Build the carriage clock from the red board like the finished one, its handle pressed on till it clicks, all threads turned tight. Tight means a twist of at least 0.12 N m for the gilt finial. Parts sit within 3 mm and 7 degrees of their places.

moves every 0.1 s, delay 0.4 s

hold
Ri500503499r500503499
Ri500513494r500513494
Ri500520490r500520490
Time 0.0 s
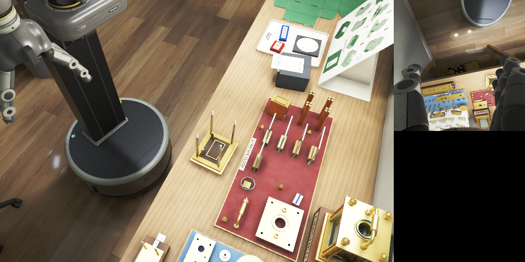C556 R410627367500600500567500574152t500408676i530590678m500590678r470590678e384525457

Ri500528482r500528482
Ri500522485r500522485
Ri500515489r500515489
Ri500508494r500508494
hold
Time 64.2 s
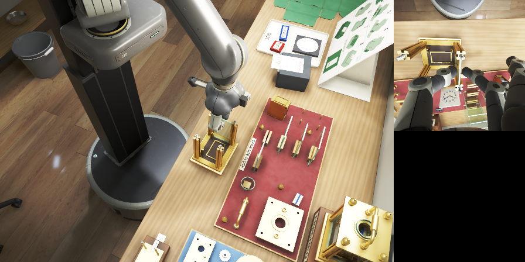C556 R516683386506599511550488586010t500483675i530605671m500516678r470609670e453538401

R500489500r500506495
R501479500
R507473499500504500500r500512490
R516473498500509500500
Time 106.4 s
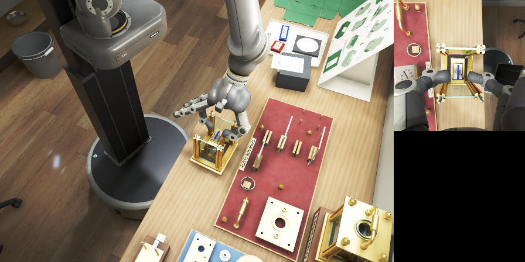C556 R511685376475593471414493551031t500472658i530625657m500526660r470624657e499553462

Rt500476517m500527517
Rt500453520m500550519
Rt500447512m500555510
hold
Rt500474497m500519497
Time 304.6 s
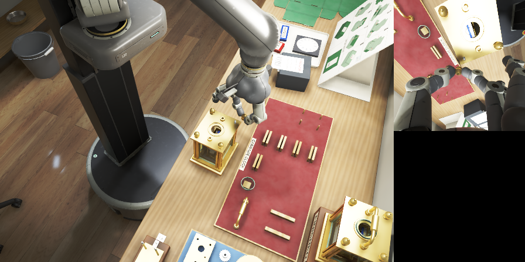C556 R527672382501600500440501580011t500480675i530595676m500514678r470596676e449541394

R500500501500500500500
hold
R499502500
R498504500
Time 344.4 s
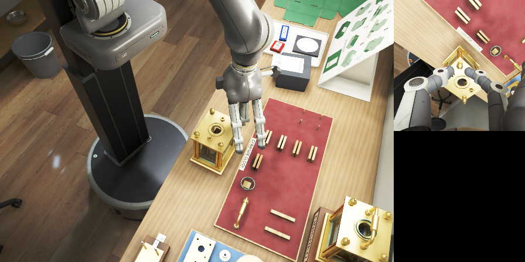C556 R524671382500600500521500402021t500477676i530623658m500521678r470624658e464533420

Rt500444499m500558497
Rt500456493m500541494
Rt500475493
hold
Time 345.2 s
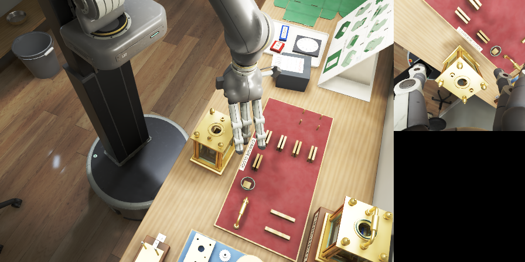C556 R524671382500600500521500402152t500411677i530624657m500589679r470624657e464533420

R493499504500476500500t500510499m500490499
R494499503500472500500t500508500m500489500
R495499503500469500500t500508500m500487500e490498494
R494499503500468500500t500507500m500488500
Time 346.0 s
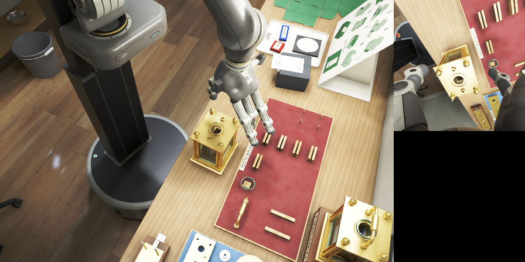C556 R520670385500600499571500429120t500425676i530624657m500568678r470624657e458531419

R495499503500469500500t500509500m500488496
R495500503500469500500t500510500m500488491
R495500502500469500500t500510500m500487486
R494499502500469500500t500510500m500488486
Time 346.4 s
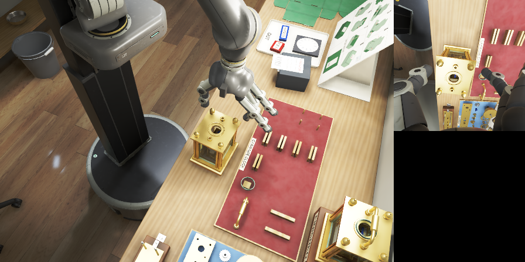C556 R517670386500600500596500471099t500433676i530624657m500554678r470624657e455530418

R494499503500469500500t500509500m500489490
R495500503500469500500t500511494m500490495
R495500503500469501500t500512490m500491499
R495500503500469501500t500512486m500495500
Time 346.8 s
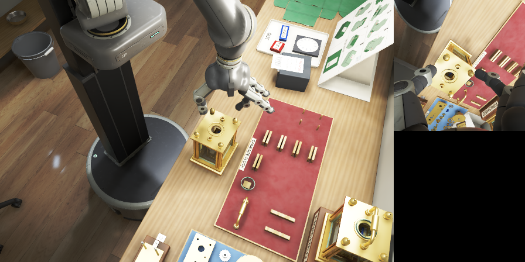C556 R515670387501600500598499520072t500443676i530624657m500538667r470624657e452530417

R495500503500469500500t500513486m500497500
R495500503500469500500t500510491
R494500503500469500500t500508495
R494501503500470500500t500506499
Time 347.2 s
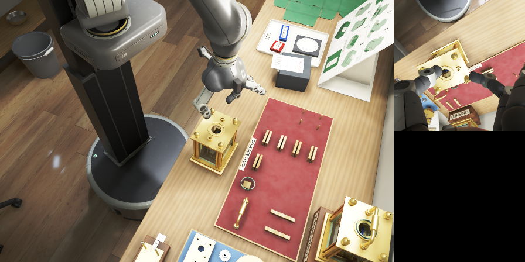C556 R513670389500600500577500563046t500456670i530624657m500526660r470624657e449530416

R494502503500471500500t500505500
R494502503500476500500t500504501
R495503503500482500500
R496505502500489500500
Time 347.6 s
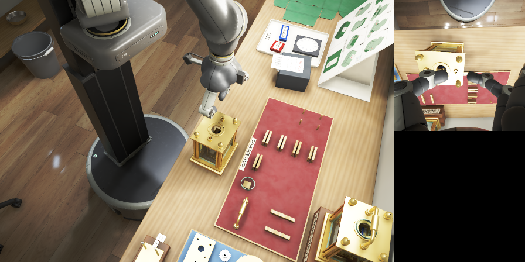C556 R510670390500600500539500592033t500469657i530624657m500525660r470624657e446529416

R497507502500494500500t500501500
R499505501
hold
hold
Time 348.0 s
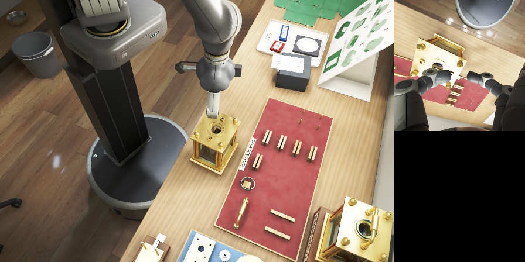C556 R508671391500600500508500600029t500473658i530624657m500525660r470624657e445529415

hold
R500504500
R500508501
R500511500
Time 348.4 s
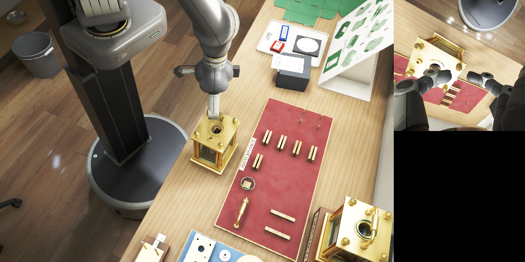C556 R507673392500600500503500600028t500473658i530624657m500524660r470624657e445530414

R500513500
R500513500
R500510500
R500506500
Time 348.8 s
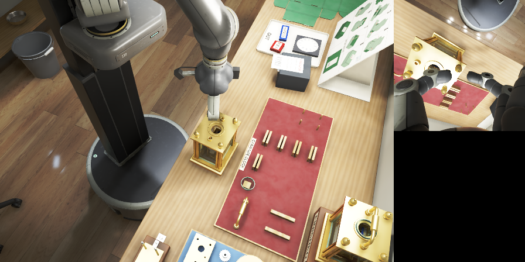C556 R507676392500600500503500600028t500473658i530624657m500524660r470624657e447531411

R500502500t500504500m500496500
Rm500495500
Rt500504500m500495500
Rt500504500m500495500
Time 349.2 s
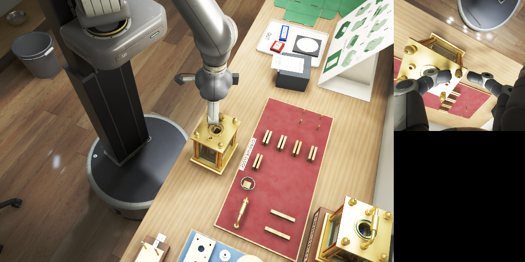C556 R508680392500600500503500600028t500473658i530624657m500524660r470624657e449533408

Rm500495500
Rt500503500m500495500
Rt500504500m500495500
Rt500504500m500499500
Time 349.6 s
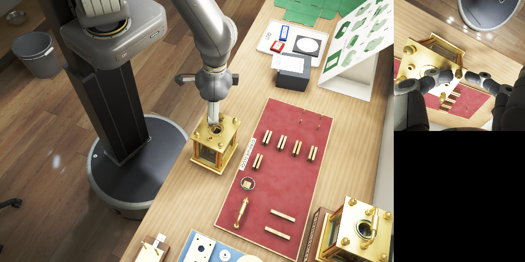C556 R508680392500600500503500600019t500477658i530624657m500519660r470624657e449533408

Rt500503497m500493496r500499501
R500501500t500512492i500497503m500479487r500495504
Rt500520486i500493506m500467475r500493506
Rt500522485i500491508m500466473r500492506
Rt500522486i500492507m500465473r500492506
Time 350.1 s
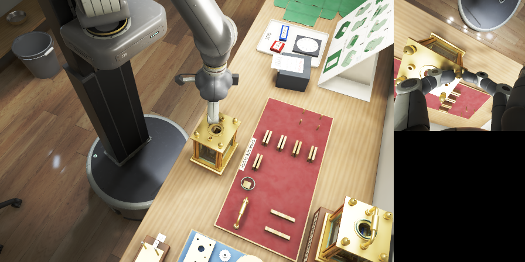C556 R508680392500600500503500600012t500481659i530624657m500516660r470624657e449533408

Rt500522486i500492506r500492506
R500500500500502500500i500493505r500492505
R500500500500508500500i500494504r500492505
R500501500500516500500i500494504r500492505
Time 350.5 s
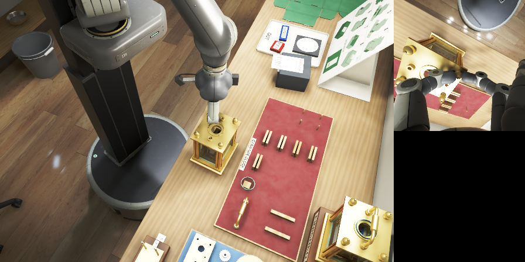C556 R508680392500600500503500600008t500482657i530618663m500514659r470617663e449533408

R500501500500522500500t500522485i500495503r500492505
R500501500500526500500i500496503r500492505
R500501500500529500500i500497502m500465472r500491504
R500501500500532500500
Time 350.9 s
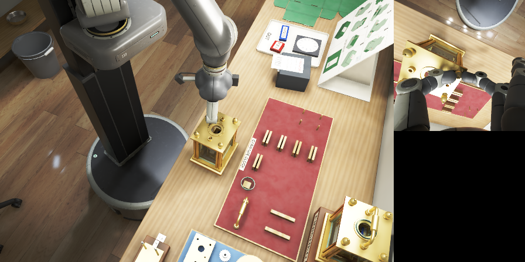C556 R508680392500600500516500599008t500482657i530609670m500513659r470607670e450533409

R500501500500533500500i500501499r500495502
R500501500500533500500
R500501500500534500500i500501499
R500501500500533500500i500498501
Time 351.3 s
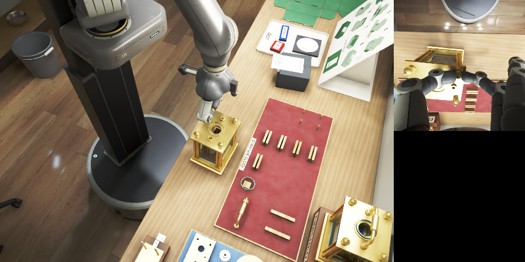C556 R508680392500600500556500583007t500483657i530604673m500513659r470596675e452532412

R500501500500531500500i500496502
R500501500500528500500
R500501500500525500500i500496502
R500501500500520500500
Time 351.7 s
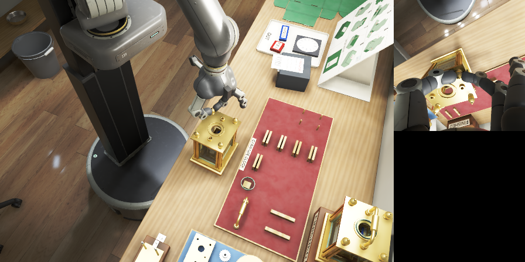C556 R508680392500600500589500546007t500483657i530605672m500513660r470594676e454531415

R500501500500512500500i500496502
hold
hold
Rt500517489m500471479
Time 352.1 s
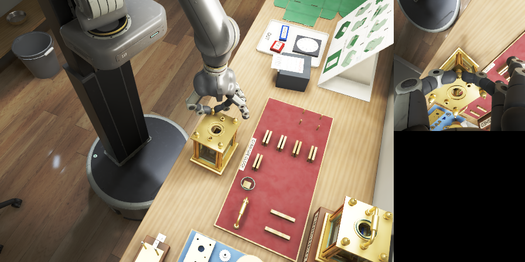C556 R508680392500600500599500512008t500482657i530601674m500513660r470594676e456531417

Rt500506497i500501500m500489495
Rt500499500m500500501
Rt500498500m500502500
Rt500496500m500504500
Rt500495500m500504500
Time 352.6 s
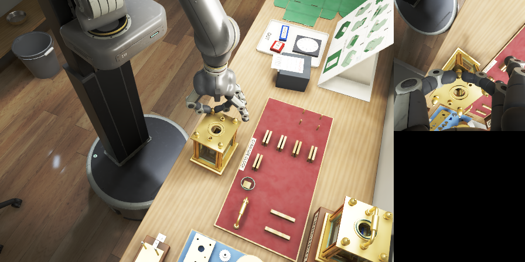C556 R508680392500600500600500509008t500482657i530598675m500513660r470594676e456531417

Rt500490501i500511493m500510500r500514493
Rt500493501i500517489r500517491
Rt500497501m500506500r500521488
Ri500513491m500502500r500518488
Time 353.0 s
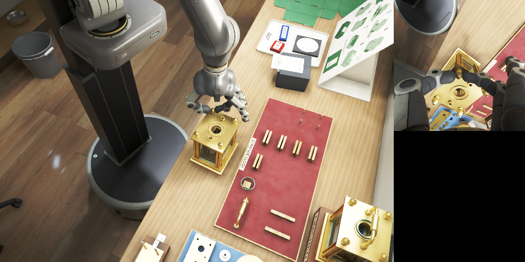C556 R508680391500600500600500508015t500479657i530600675m500517660r470594676e456531417

Rt500501500i500510492r500513490
Ri500508493r500507494
R500498500r500504496
R500490500r500505496
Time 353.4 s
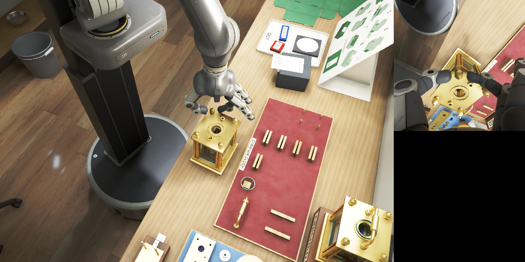C556 R508680392500600500600500508028t500473658i530616664m500524660r470617664e456531417

R500482500i500504497
R501481499500497500500
R504485497501492500500i500502498r500501499
R508490495501483500500i500501499
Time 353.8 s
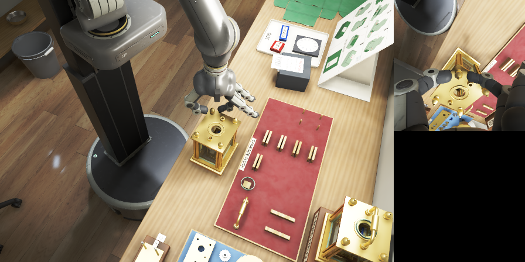C556 R508679391500600500600500508028t500474658i530622660m500524660r470622660e455530419

R511494494500474500500
R512495493500468500500
R512496493500464500500
R513498492500463500500
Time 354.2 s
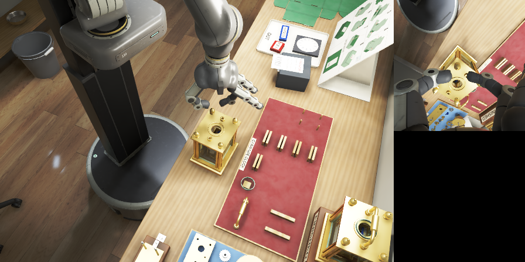C556 R510672390500600500598500522028t500474658i530625657m500524660r470625657e452529421

R513499492500464500500e500507483
R513499492500464500500
R513499492500464500500
R513500493500467500500
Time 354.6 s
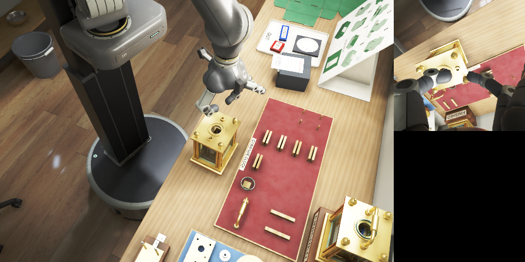C556 R515670387500600500573500569028t500474658i530625657m500524660r470625657e452530416

R511502494500474500500
R509506495500483499500
R506509496500492499500
R503506499
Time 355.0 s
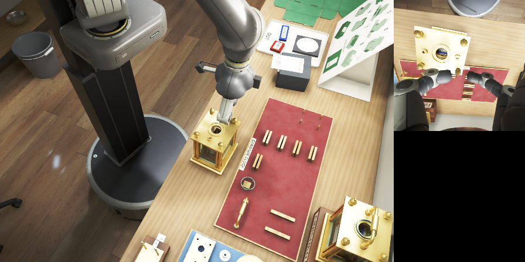C556 R520670384500600500532500595028t500474658i530625657m500524660r470625657e452533410

R501502500499500500500
hold
R500500500500500500500
hold
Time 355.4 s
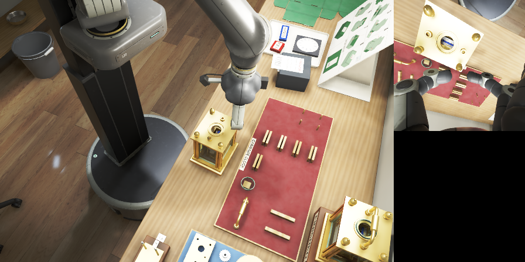C556 R524673382500600501510499599028t500474658i530625657m500524660r470625657e455537404

hold
R499503501
R499507501
R500512501
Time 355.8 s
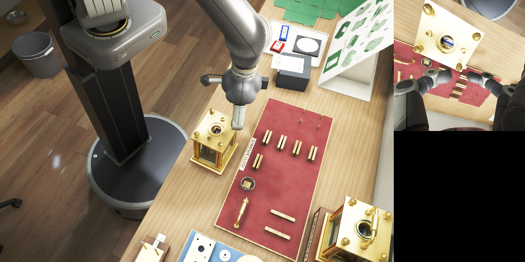C556 R524673382500600500510500599028t500474658i530625657m500524660r470625657e455537405

R500514500
R500512500
R500510500
R500506500
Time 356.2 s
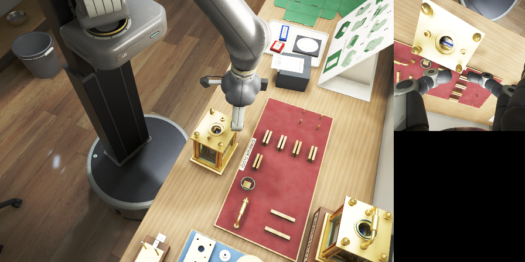C556 R524675382500600500510500599028t500474658i530625657m500524660r470625657e455537404

R500502500t500504500m500496500
Rt500505500m500495500
R500500500m500495500
Rt500504500m500495500
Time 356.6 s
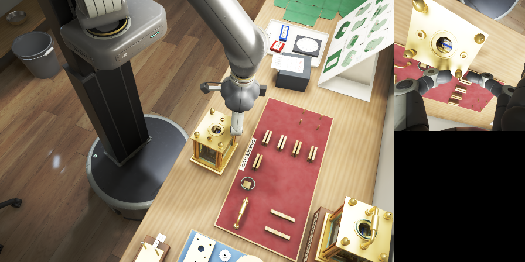C556 R524680382500600500510500599028t500474658i530625657m500524660r470625657e458540401

Rt500503500m500495500
Rt500503500m500495500
Rt500503500m500495500
Rt500499500m500499500
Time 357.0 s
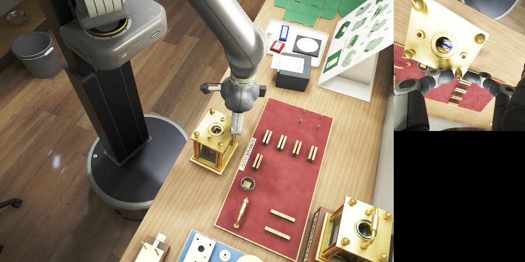C556 R524680382500600500510500599018t500478658i530625657m500519660r470625657e458540401

Rt500508495i500497503m500486492r500497503
Rt500517489i500493506m500473481r500493506
Rt500523484m500465472r500493506
Ri500492506m500467474r500492506
R500500500500501500500t500523485i500492506m500465473r500492506
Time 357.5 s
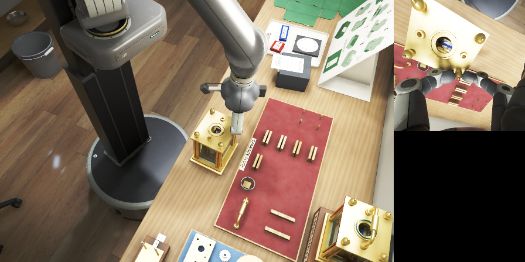C556 R524680382500600500510500599013t500480658i530625657m500516661r470625657e458540401

R500500500500508500500i500492506r500492506
R500500500500516500500i500492505r500492505
R500500500500522500500i500492505m500464472r500492505
R500501500500526500500i500492505r500492505
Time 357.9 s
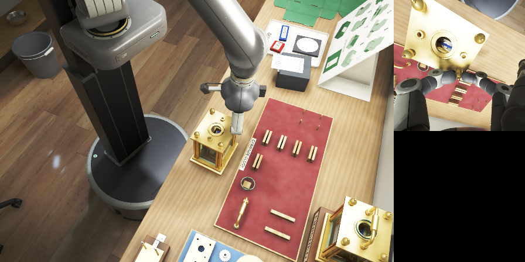C556 R524680382500600500510500599008t500482657i530617664m500514659r470616664e458540401

R500501500500529500500i500492505r500492505
R500501500500531500500i500492504r500493504
R500501499500533500500
R500501499500534500500
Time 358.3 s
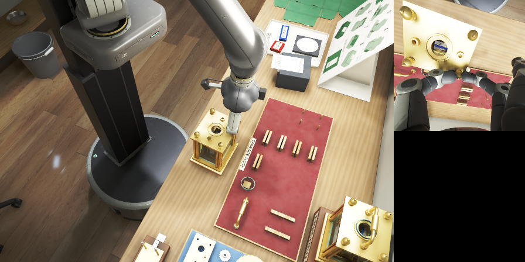C556 R524680382500600500536500593008t500482657i530607670m500514660r470607670e460539404

R500501499500533500500i500496502
R500501499500532500500
R500501499500530501500
R500501499500528501500
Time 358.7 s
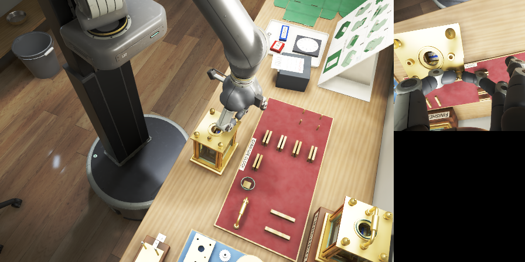C556 R524680382500600500571499570008t500482657i530599675m500514660r470600675e462538406

R500501499500524500500
R500501499500520500500
R500501500500512500500
hold
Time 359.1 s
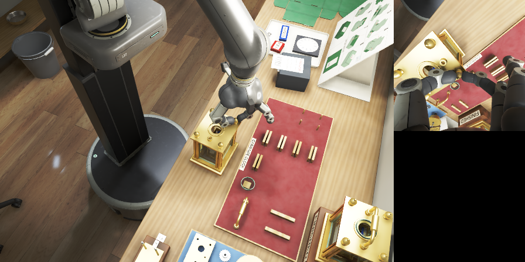C556 R524680382500600500597500524008t500482657i530595677m500513660r470599675e465538410

hold
Rt500518489m500472480r500499500
Rt500506497m500489495
Rt500499500m500500501r500501500
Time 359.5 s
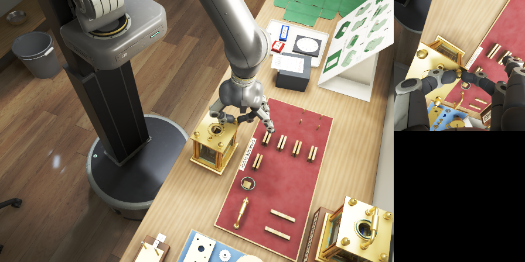C556 R525680382500600500600500500007t500482657i530595677m500513660r470599675e466537412

Rt500498500m500502500r500501500
Rt500496500m500503500
R499502500t500496500m500504500
Rt500490501i500515492m500511500r500512493
Rt500493501i500520488m500512500r500518488
Rt500496500i500521487m500508500r500518488
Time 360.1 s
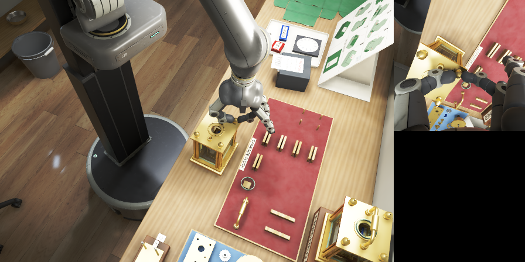C556 R525680382500600500600500500011t500480657i530595677m500515660r470599675e466537412

Ri500516489m500502500r500514489
Rt500501500i500512491r500509492
Ri500507494m500498500r500505495
R500498500m500499500
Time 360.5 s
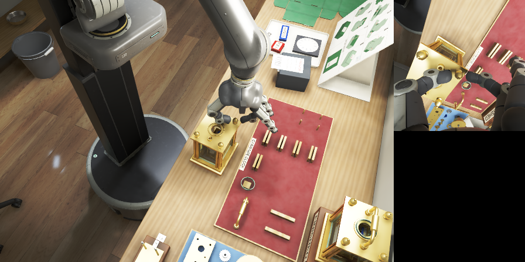C556 R524680382500600500600500500029t500473658i530612667m500526660r470614666e466537412

R500490500i500502498r500508493
R500482499i500504496
R498481496500503500500r500505496
R495484492500507500500
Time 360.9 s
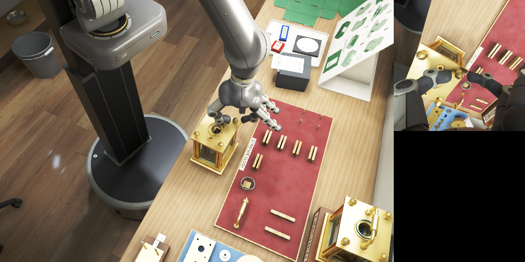C556 R524680382500600500600500500028t500474658i530623659m500524660r470619662e466537412

R492489487500515500500
R490493484500523500500
R489495481500529500500
R489496479500533500500
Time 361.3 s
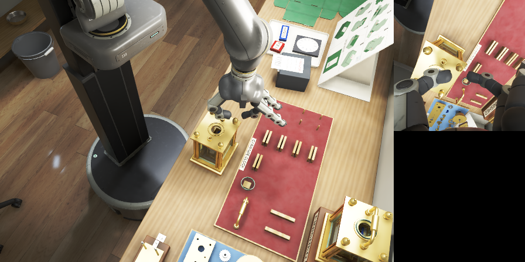C556 R523672380500600500600500495027t500474658i530622660m500524660r470624657e461534415

R488498479500534500500
R487499479500533500500
R488500480500528501500
R490502483500522500500
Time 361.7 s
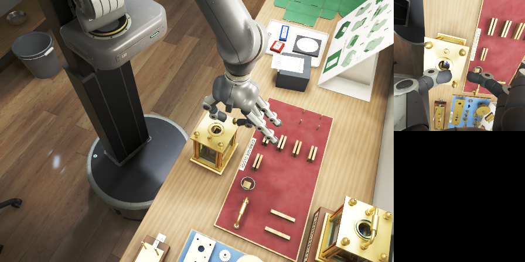C556 R519670373500600500592500460027t500474658i530622660m500524660r470624657e460533415

R493506487500513500500
R495508492500506500500
R497506496
hold
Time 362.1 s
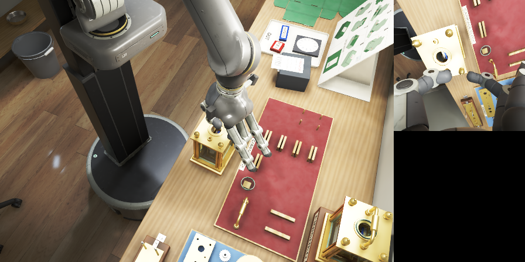C556 R514670364500600500560500420027t500474658i530622660m500524660r470624657e461534414

hold
hold
R501504499
R502508498
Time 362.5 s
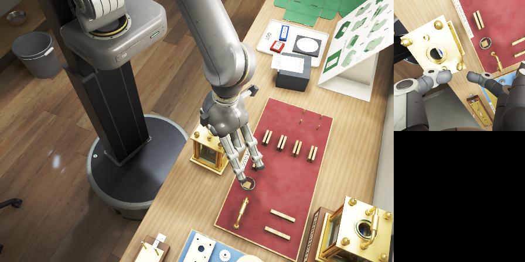C556 R512672361500600500556500417027t500474658i530622660m500524660r470624657e462535412

R501512499
R500514500
R500513500
R500510500
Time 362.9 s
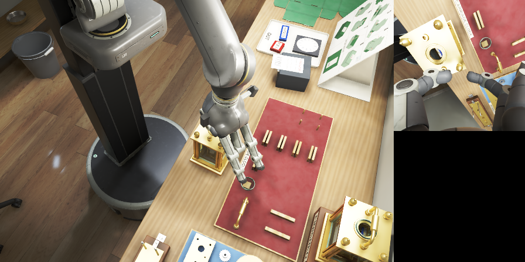C556 R512674361500600500556500417027t500474658i530622660m500524660r470624657e463536411

R500506501
R500502500t500504500i500503497m500496500
Rt500505500m500495500
R500500500m500495500
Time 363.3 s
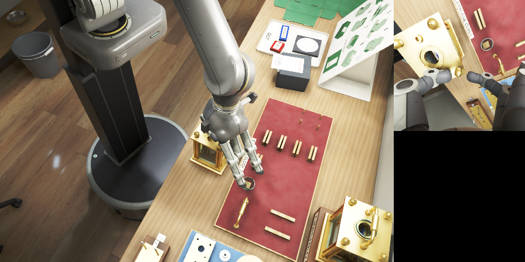C556 R513680361500600500556500417027t500474658i530622660m500524660r470624657e465538409

Rt500504500m500495500
Rt500503500m500495500
Rt500503500m500495500
Rt500498500m500495500
